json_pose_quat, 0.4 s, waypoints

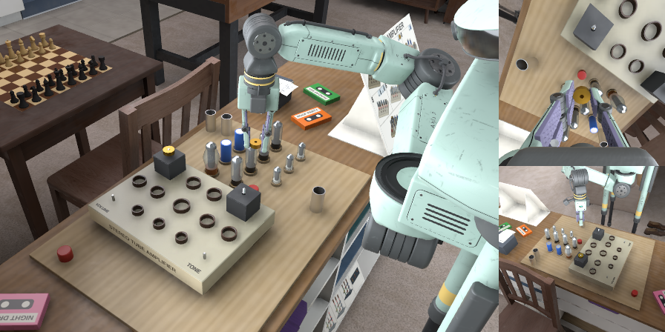R 595 -135 187, 0 0 -100, 86 51 0, 25. Base. Camera 170 595 785, 40 -67 -62, -84 -54 4
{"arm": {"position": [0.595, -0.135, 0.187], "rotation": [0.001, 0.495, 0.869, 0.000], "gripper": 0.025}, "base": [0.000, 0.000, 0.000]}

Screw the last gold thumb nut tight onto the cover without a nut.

{"arm": {"position": [0.565, -0.070, 0.197], "rotation": [0.001, 0.149, 0.989, 0.001], "gripper": 0.016}}
